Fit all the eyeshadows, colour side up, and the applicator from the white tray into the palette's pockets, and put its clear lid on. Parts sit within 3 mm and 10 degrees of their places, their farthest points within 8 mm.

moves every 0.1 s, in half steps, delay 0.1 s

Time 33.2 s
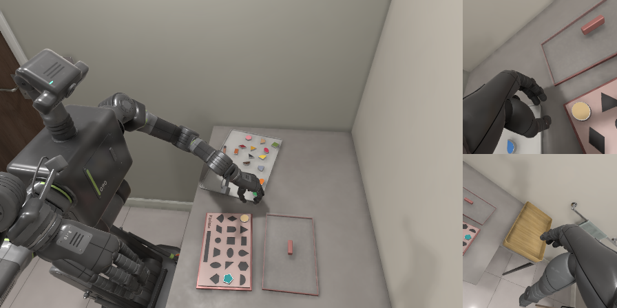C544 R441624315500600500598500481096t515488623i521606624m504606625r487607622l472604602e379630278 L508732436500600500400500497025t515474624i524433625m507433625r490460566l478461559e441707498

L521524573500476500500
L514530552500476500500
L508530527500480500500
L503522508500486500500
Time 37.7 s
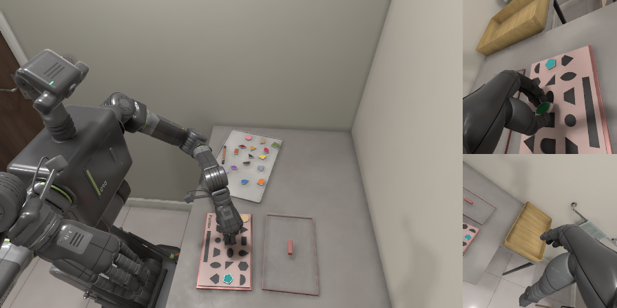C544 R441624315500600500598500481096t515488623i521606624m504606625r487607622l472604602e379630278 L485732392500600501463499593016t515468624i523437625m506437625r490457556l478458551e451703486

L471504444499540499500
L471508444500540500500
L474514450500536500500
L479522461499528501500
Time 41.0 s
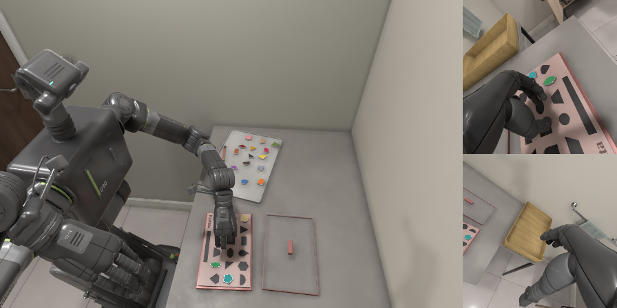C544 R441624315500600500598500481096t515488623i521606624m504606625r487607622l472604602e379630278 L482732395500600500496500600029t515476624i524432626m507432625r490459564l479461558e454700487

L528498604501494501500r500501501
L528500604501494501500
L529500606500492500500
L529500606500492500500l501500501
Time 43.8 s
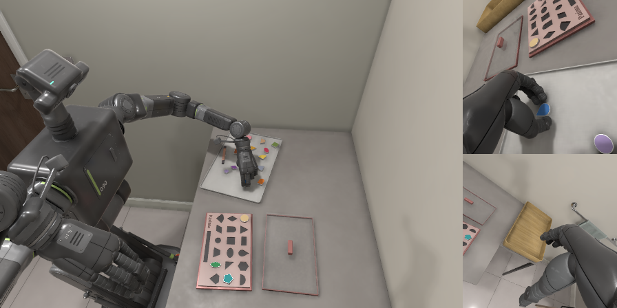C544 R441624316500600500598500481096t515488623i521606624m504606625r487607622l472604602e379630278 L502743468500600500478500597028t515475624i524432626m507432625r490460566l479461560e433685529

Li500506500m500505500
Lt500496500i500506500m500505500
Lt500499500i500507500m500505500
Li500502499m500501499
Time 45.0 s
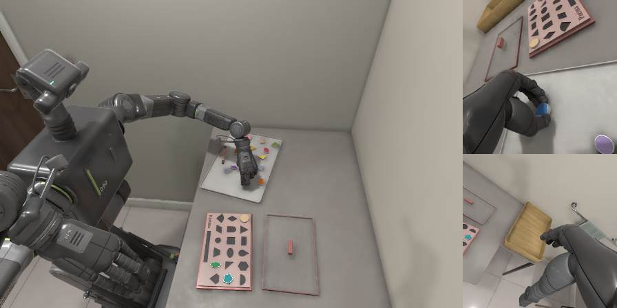C544 R441624316500600500598500481096t515488623i521606624m504606625r487607622l472604602e379630278 L502741467500600500478500598018t515471624i524438625m506437625r490460561l479460555e433685529

L498454451499508501500i499503499m500503499
L498462421500512500500
L497478400500514500500
L495488390500512500500
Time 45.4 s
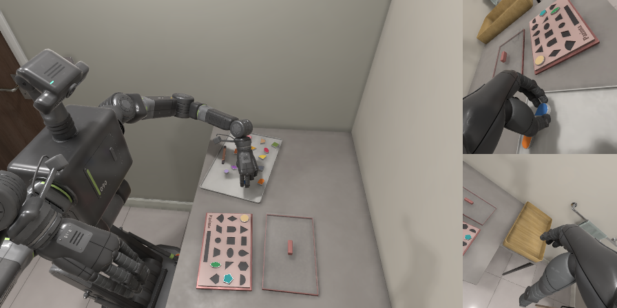C544 R441624316500600500598500481096t515488623i521606624m504606625r487607622l472604602e379630278 L502733456500600500484500599018t515471624i524438625m506437625r490459559l479460554e438685526

L495494384500512500500
L495496387500512500500e548518430
L495498387500512500500
L495498387500512500500
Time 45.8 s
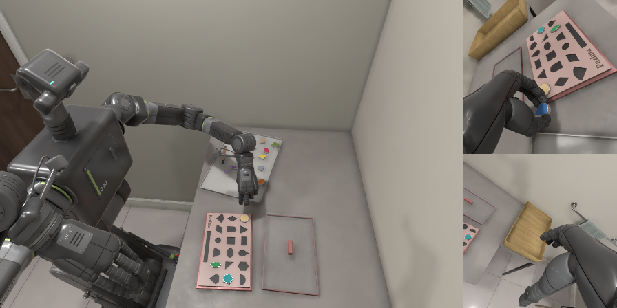C544 R441624315500600500598500481096t515488623i521606624m504606625r487607622l472604602e379630278 L501732432500600500493500600018t515471624i524438625m506437625r490459559l479460554e447691513

L493500386499514499500
L493498386499514499500
L495500387499512499500
L495502390500512500500
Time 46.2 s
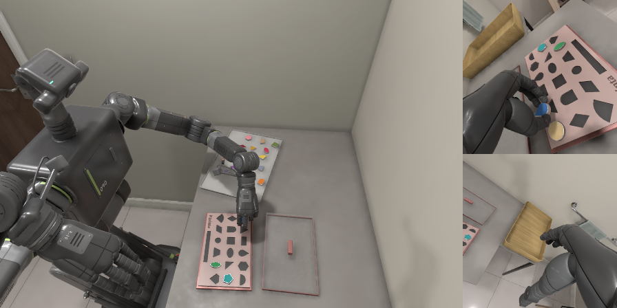C544 R441624315500600500598500481096t515488623i521606624m504606625r487607622l472604602e379630278 L500733409500600500502500600018t515471624i524438625m506437625r490459559l479460554e456693495

L494506397500512500500
L494510411499512499500t500493499i499504499r500499499l500499499
L496520435499510499500t500493498m500503498
L498526459499508499500t501492498i499505499m500504498r500499498l500499498
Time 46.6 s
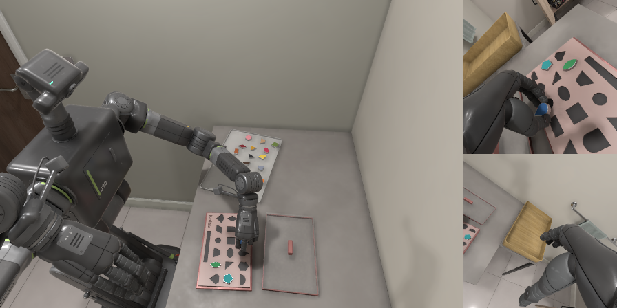C544 R441624315500600500598500481096t515488623i521606624m504606625r487607622l472604602e379630278 L499735388500600500511500599018t515471624i524438625m506437625r490459559l478459553e461694477

L498522482t501493498i499504499m500503499
L497514497
L499506504
Lt501495499i500503499l500500501
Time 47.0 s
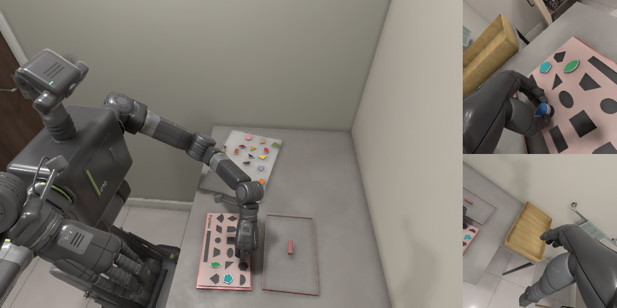C544 R441624315500600500598500481096t515488623i521606624m504606625r487607622l472604602e379630278 L499739384500600500514500599018t515471624i523438626m507437625r490458557l478459552e461695471

Lr500500501
hold
hold
hold
hold
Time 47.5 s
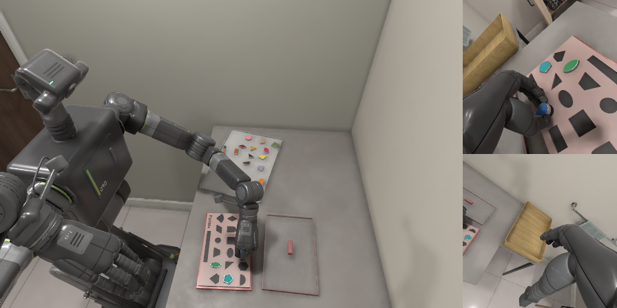C544 R441624315500600500598500481096t515488623i521606624m504606625r487607622l472604602e379630278 L499739384500600500514500599018t515471624i524438625m507438625r490458558l478459553e461695471

hold
L499496504
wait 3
L499502501
L497506500500498500500
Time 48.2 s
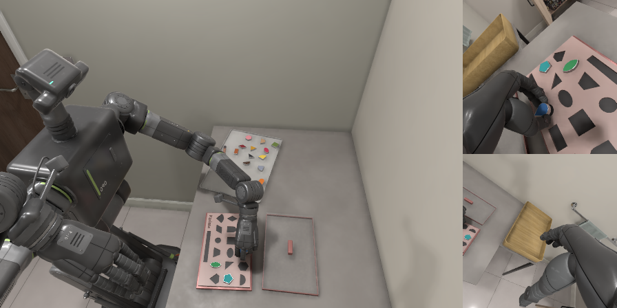C544 R441624315500600500598500481096t515488623i521606624m504606625r487607622l472604602e379630278 L499739385500600500514500599018t515471624i524438625m507438625r490458558l478459553e461695471

L497508500
L499506501t500495499i499502499m500502499
Lt500498500i500501500m500501500
Lt500501500i500499500m500499500
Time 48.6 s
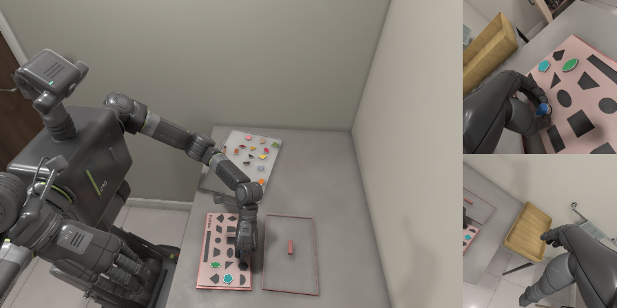C544 R441624315500600500598500481096t515488623i521606624m504606625r487607622l472604602e379630278 L499740384500600500513500599018t515471624i524438625m507438625r490458558l478459553e460696471

Lt500502500i500499500
Lt500502500i500498500m500498500
Lt500502500i500497500m500497500
Lt500502500
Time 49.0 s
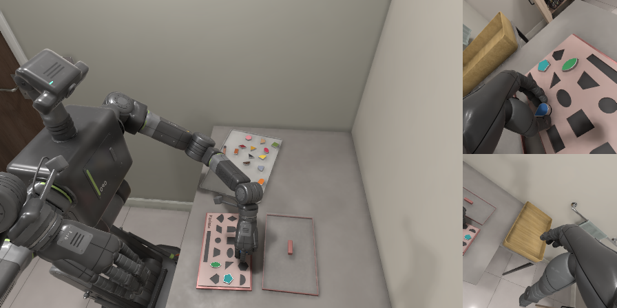C544 R441624315500600500598500481096t515488623i521606624m504606625r487607622l472604602e379630278 L499741384500600500513500599021t515473624i524437625m507436625r490458558l478459553e460696471

hold
hold
hold
L499488501500490500500t500503500i500497500m500497500
L499476504500480500500t500506500i500492500m500493500r500502503l501502503
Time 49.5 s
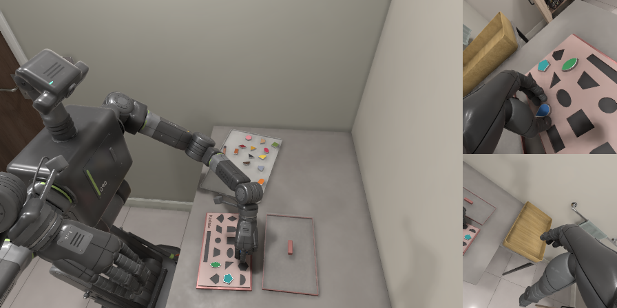C544 R441624315500600500598500481096t515488623i521606624m504606625r487607622l472604602e379630278 L499741384500600500513500599026t515475624i524434626m507434625r490458558l478459553e460696471

L502468516499472501500t500505500i500493500r500503504l500501503
L506468528499466501500r500501506l500500503
L509474539500460500500l500500503
L511482544500460500500r500499503l500500502
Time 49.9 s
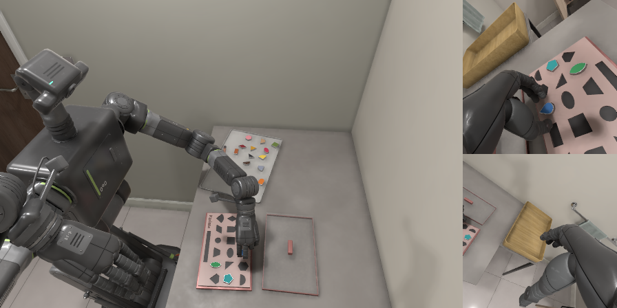C544 R441624315500600500598500481096t515488623i521606624m504606625r487607622l472604602e379630278 L499735387499600500494500600037t515480624i524427626m507427625r490461562l478460556e460696476

L511488546500460500500r500500502e490502548
L512492548500460500500l500500501
L512494548500460500500l501501502
L512496548500460500500
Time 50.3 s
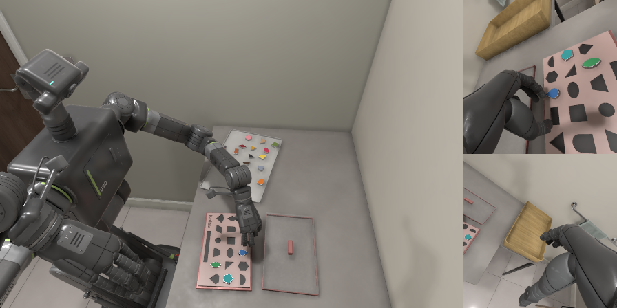C544 R441624315500600500598500481096t515488623i521606624m504606625r487607622l472604602e379630278 L502733396500600500466500594038t515480624i524427626m507427625r490460565l478460558e457697486

L511498549500460500500
L512498548500460500500
L512498548500460500500
L512498548500460500500
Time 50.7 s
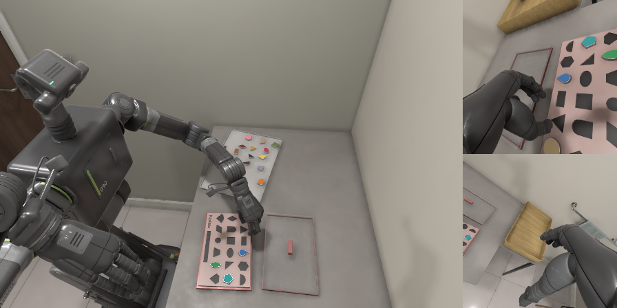C544 R441624315500600500598500481096t515488623i521606624m504606625r487607622l472604602e379630278 L504732406500600499441500581038t515480624i524427626m507427625r490460566l479461559e453698493

L512498548500460500500
L512500548501462501500
L512500548503462500500
L512500548501460499500
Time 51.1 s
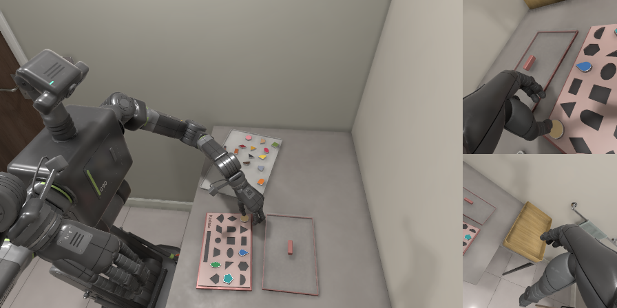C544 R441624315500600500598500481096t515488623i521606624m504606625r487607622l472604602e379630278 L507732415500600499421500561038t515480624i524427626m507427625r490460566l479461559e449700497

L512498548500460500500
L512498548500460500500
L511500546500460500500
L512500548500460500500
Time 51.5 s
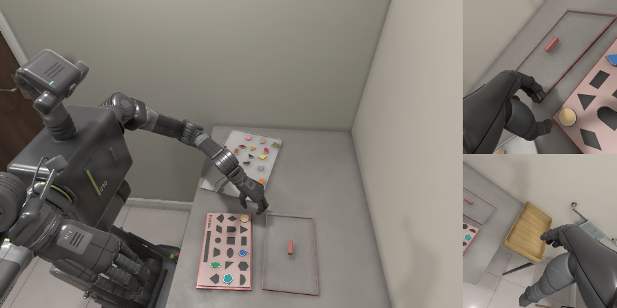C544 R441624315500600500598500481096t515488623i521606624m504606625r487607622l472604602e379630278 L509732423500600500408500540038t515480624i524427626m507427625r490460566l479461559e446702500

L512500548501460501500
L512498548500460500500
L512498548500462500500
L512500548501462499500
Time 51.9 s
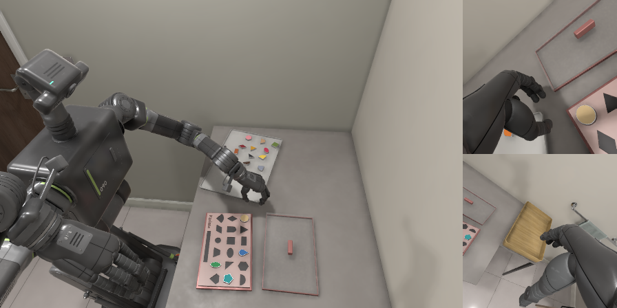C544 R441624315500600500598500481096t515488623i521606624m504606625r487607622l472604602e379630278 L512732433500600500401500512038t515480624i524427626m507427625r490460566l479461559e444703501

L512500548503460500500
L511500546501460501500e501498499
L512498548500460500500
L512498548500460500500
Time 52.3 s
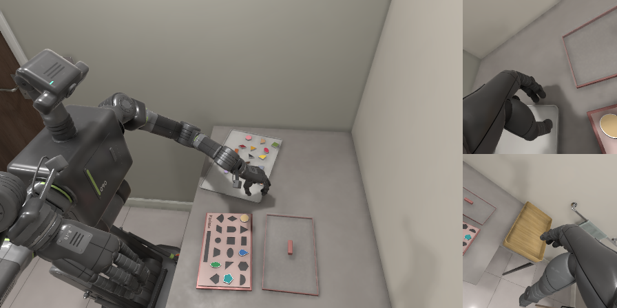C544 R441624315500600500598500481096t515488623i521606624m504606625r487607622l472604602e379630278 L514733444500600500402500481038t515480624i524427626m507427625r490460566l479461559e443704500

L512502548500460500500
L514502546500460500500
L512504548500460500500
L512504548501462501500
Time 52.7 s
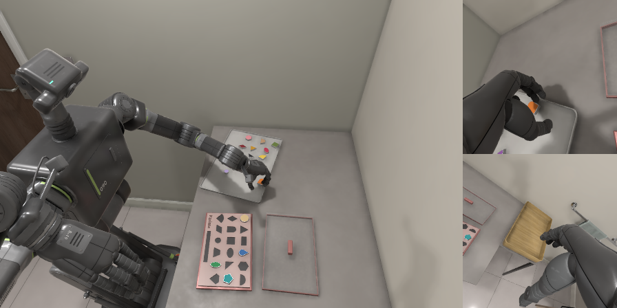C544 R441624315500600500598500481096t515488623i521606624m504606625r487607622l472604602e379630278 L517733453500600500411500454038t515480624i524427626m507427625r490460566l479461559e443704499

L512508548501462501500
L512514545500460500500
L509522539501460499500
L508528532501462499500
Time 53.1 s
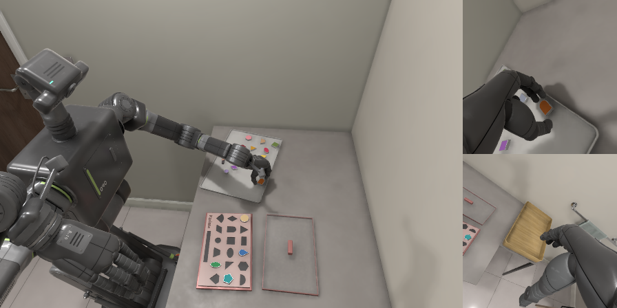C544 R441624315500600500598500481096t515488623i521606624m504606625r487607622l472604602e379630278 L519734461499600500425500434038t515480624i524427626m507427625r490460566l479461559e444705497

L505526521500468500500
L502520510500474500500
L500510503
hold
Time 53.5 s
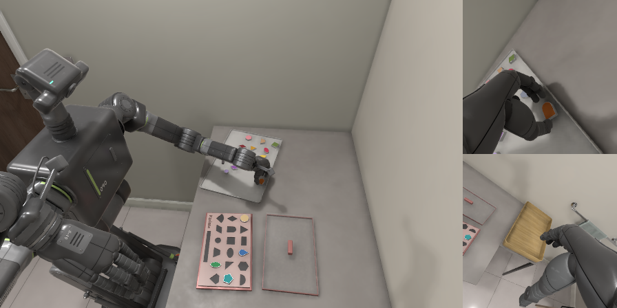C544 R441624315500600500598500481096t515488623i521606624m504606625r487607622l472604602e379630278 L520740467500600500446500416038t515480624i524427626m507427625r490460566l479461559e444707493

L500498500500500500500
Le504496504
hold
hold
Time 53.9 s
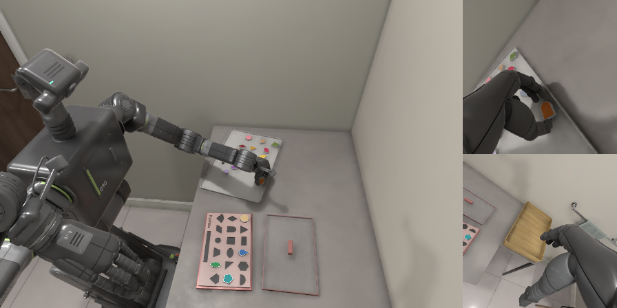C544 R441624315500600500598500481096t515488623i521606624m504606625r487607622l472604602e379630278 L521740467500600500447500415038t515480624i524427626m507427625r490460566l479461559e445707492

hold
L499506504500498500500
L500514506
L501516504
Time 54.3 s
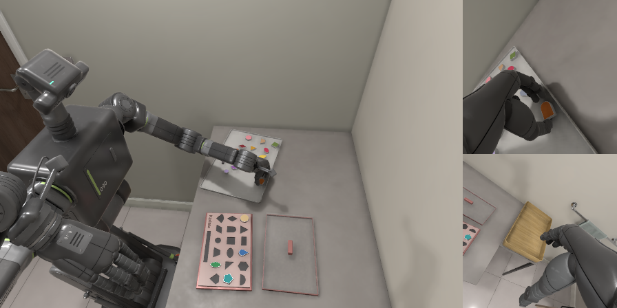C544 R441624315500600500598500481096t515488623i521606624m504606625r487607622l472604602e379630278 L521741467500600500448500415038t515480624i524427626m507427625r490460566l479461559e445706493

L500514503t500497500i500503500m500503500
L499510501t500495500i500506500m500505500
Lm500505500
L501500501t500496500i500506500m500505500
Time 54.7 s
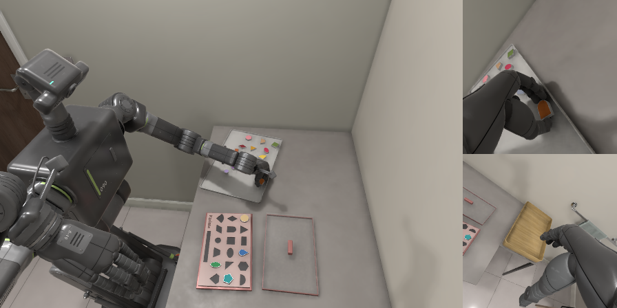C544 R441624315500600500598500481096t515488623i521606624m504606625r487607622l472604602e379630278 L521744467500600500448500415034t515478624i524429626m507429625r490460566l479461559e444707492

Lt500496500i500506500m500505500
Lt501500500i500501500m500505500
Lt501498500i499502500m500501500
Lt501494499i499504499m500502499r500500499l500500499
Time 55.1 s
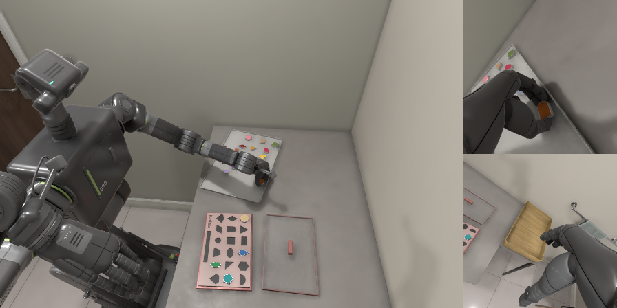C544 R441624315500600500598500481096t515488623i521606624m504606625r487607622l472604602e379630278 L521744467500600500448500414028t515477625i524433626m507434626r490460566l479461559e444707492

L499496501t501489497i499506498m500503498r500500497l500500497
L499488501
L499472499500504500500t501489498i499506499m499504499r500500497
L494456492500512500500i499506499r500500497l501499498
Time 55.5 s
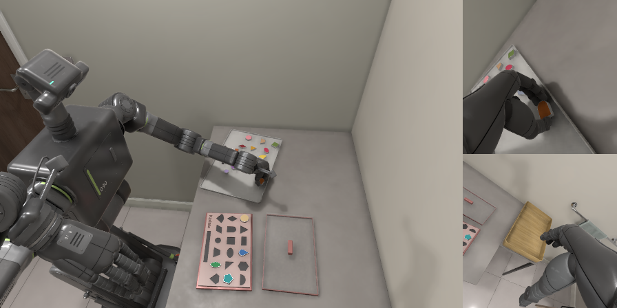C544 R441624315500600500598500481096t515488623i521606624m504606625r487607622l472604602e379630278 L521742467500600500448500415026t515475624i524434625m507434625r491460563l479461557e444707493

L485452475500522500500t500490499l501499498
L474460452500530500500i499507498m500505498r500500497l501499498
L463472434500536500500r500500497l500500498
L459484427500536500500e496504499
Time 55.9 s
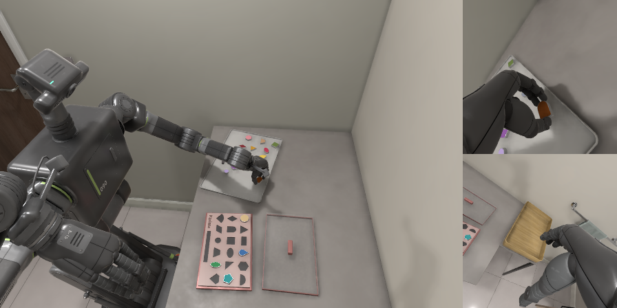C544 R441624315500600500598500481096t515488623i521606624m504606625r487607622l472604602e379630278 L517734460500600500434501425026t514476625i524434626m506434625r491460560l479460554e445706494

L459490424499536501500m500504499r499499498l500500498
L459494424499538501500
L459498424499538501500
L459500427500538500500i499505499r500499499l500499499
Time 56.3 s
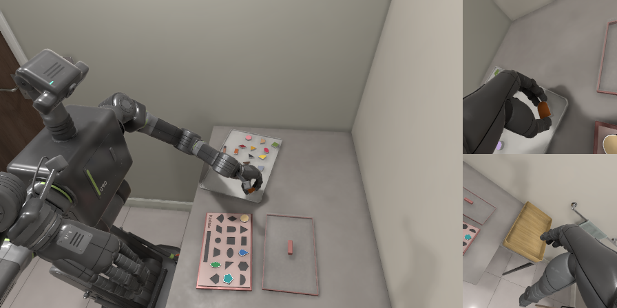C544 R441624315500600500598500481096t515488623i521606624m504606625r487607622l472604602e379630278 L509732445500600500417500445026t514476625i524435626m506435625r490460558l479460552e444707493

L460500429500536500500
L460500426500538500500
L460500426499538501500r500499499l500499499e502504483
L460500426497538500500e504502482
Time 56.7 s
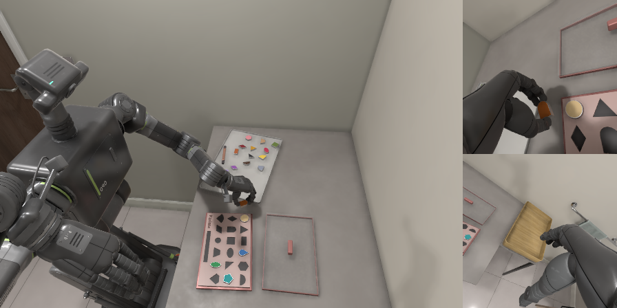C544 R441624315500600500598500481096t515488623i521606624m504606625r487607622l472604602e379630278 L501732431500600501406501465026t514476625i524434626m506434626r490459557l478459552e443709489

L459504427497536500500e504504479
L460508429500536500500i500506498r499499499
L466516437500532500500
L475524454499528501500
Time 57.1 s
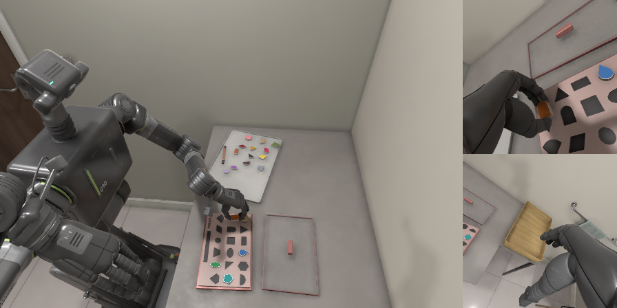C544 R441624315500600500598500481096t515488623i521606624m504606625r487607622l472604602e379630278 L492734414500600501400500494026t514476625i524434626m506434626r490458556l478458551e444710485

L484526473499518501500
L493520490
L499512499499502499500
hold
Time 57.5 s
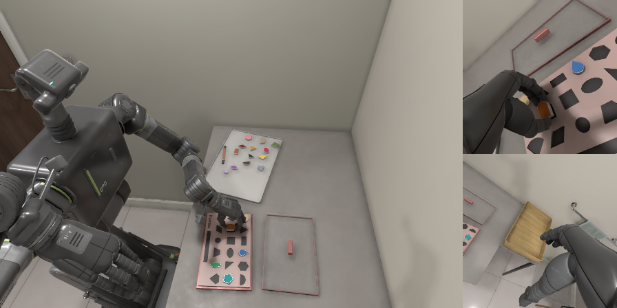C544 R441624315500600500598500481096t515488623i521606624m504606625r487607622l472604602e379630278 L489738408500600500400500504026t514476625i524435625m506434626r489458556l478458551e443712483

hold
L500498503
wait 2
L500502503500498500500
L501506504500496500500
L501508501
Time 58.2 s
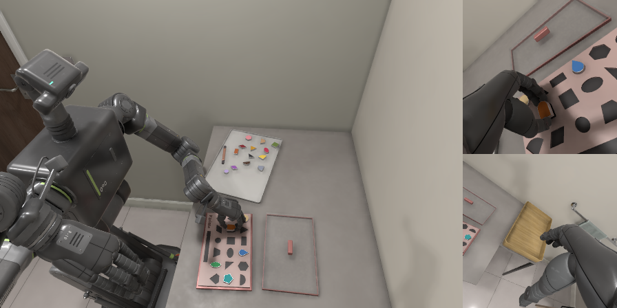C544 R441624315500600500598500481096t515488623i521606624m504606625r487607622l472604602e379630278 L489739409500600500400500505026t514476625i524435625m506434626r489458556l478458551e442712483

L501508501t501492498i499504499m500503499
Lt500497500i500501500m500501500
Lt500501500i500499500m500499500
Lt500501500i500499500m500499500
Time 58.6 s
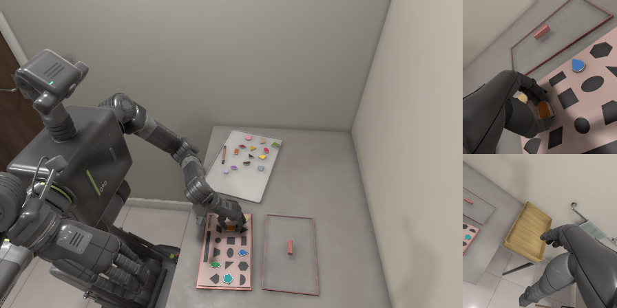C544 R441624315500600500598500481096t515488623i521606624m504606625r487607622l472604602e379630278 L490741409500600500400500503026t514476625i524434625m506434626r489458556l478458551e441712483

Lt500502500i500498500m500498500
Lt500503500i500498500m500498500
Lt500504500i500497500m500497500
Lt500504500
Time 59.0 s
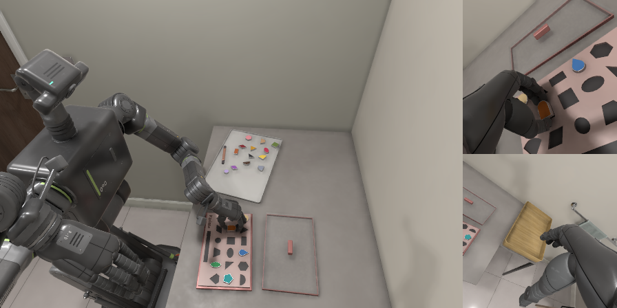C544 R441624315500600500598500481096t515488623i521606624m504606625r487607622l472604602e379630278 L490741409500600500400500503030t514477625i525432626m506432626r489458556l478458551e441712483

Lt500504500
Lt500503500
hold
hold
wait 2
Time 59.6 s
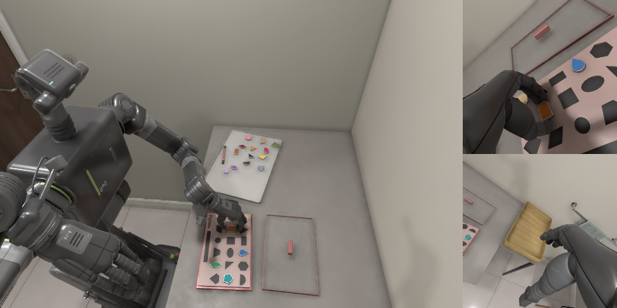C544 R441624315500600500598500481096t515488623i521606624m504606625r487607622l472604602e379630278 L490741409500600500400500503037t513482625i525430626m506430626r489458556l478458551e441712483

hold
L500502500
Lt501500500
hold
Lt501499500
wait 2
L500490503t502493500i499503500m500503500r501502510l501503509
L500478506
L500466523500502500500t501494500
L497462544500504500500t500496499i500503499m500503499l500500502
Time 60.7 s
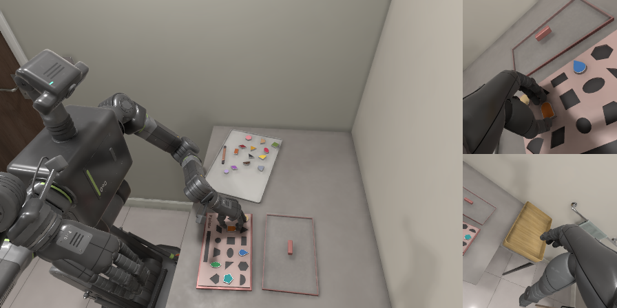C544 R441624315500600500598500481096t515488623i521606624m504606625r487607622l472604602e379630278 L490738409500600500400500503029t515476625i524432626m506432626r490460564l479461559e442712483

L494470575t500498500i500501500m500500499e494480569
L491480596499504501500
L491490608m500499500
L489496609500504500500
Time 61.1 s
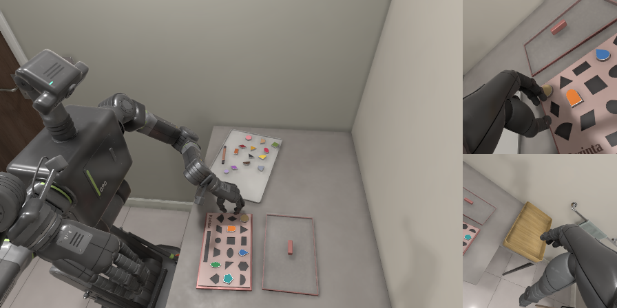C544 R441624315500600500598500481096t515488623i521606624m504606625r487607622l472604602e379630278 L488733425500600500400500506026t515474625i524433626m506433625r490460566l479461559e440709496

L491498608
L491498608500502500500
L492498609501502501500e450430607
L491500611501504501500e448414606
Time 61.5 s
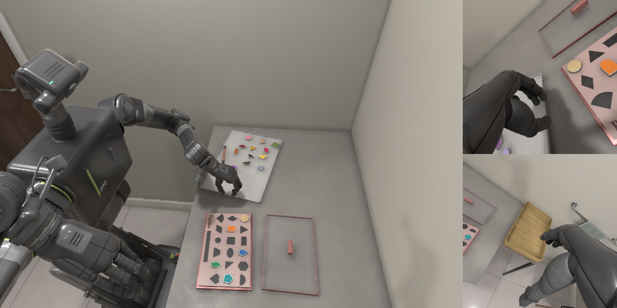C544 R441624315500600500598500481096t515488623i521606624m504606625r487607622l472604602e379630278 L486732447500600500400500508026t515474625i524433626m506433625r490460566l479461559e431701518

L491500611500504500500
L491504608
L492508603500502500500
L492516595500504500500
